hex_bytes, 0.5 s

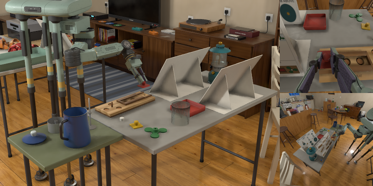R 15 792 2224, 47 71 -53, -76 1 -65, 22. Base. Camera 920, 0 37 93, 100 0 0

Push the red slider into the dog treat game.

66D801996800800800EAC800800800
